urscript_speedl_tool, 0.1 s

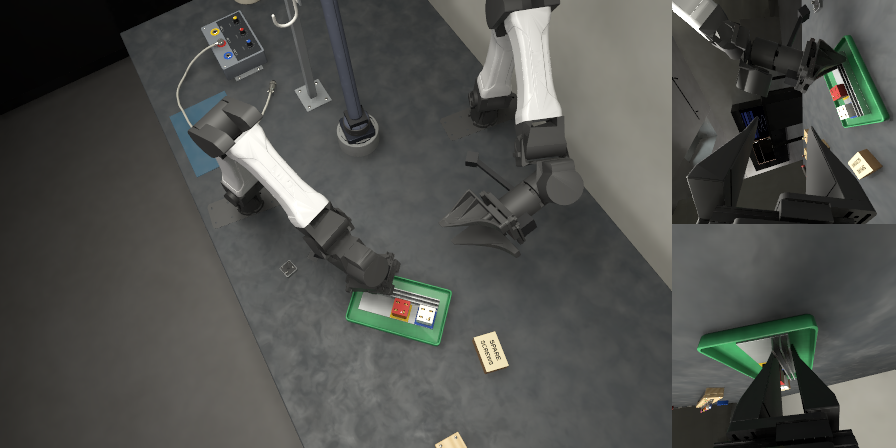R -40 1094 345, 49 86 -15, 30 -1 95, 19. L 111 908 388, -81 27 -52, 39 91 -14, 65. Camera 1117, -10 91 41, 99 11 0

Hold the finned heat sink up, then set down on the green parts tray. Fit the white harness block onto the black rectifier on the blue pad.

speedl(in_tool([-0.003, -0.002, 0.002, 0.00, -0.03, 0.00]), a=5) # right
rq_move(106) # right
speedl(in_tool([0.000, 0.000, 0.000, 0.00, 0.00, 0.00]), a=5) # left
rq_move(35) # left
